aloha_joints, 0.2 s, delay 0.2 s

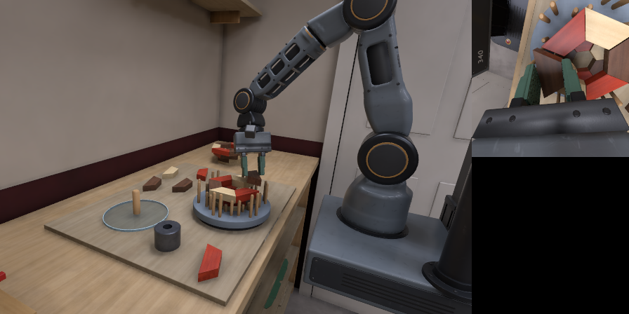R joints 5 10 127 17 59 45, 364 21 135, -23 27 -93, 87 50 -7, 33. Torso joints 526. Base. Camera 149 664 373, 37 -88 -29, -91 -40 7
[0.086, 0.180, 2.209, 0.296, 1.037, 0.789, 0.35, 0.526, 0.000, 0.000, 0.000]

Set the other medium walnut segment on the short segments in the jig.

[0.080, 0.194, 2.199, 0.279, 1.041, 0.808, 0.00, 0.526, 0.000, 0.000, 0.000]
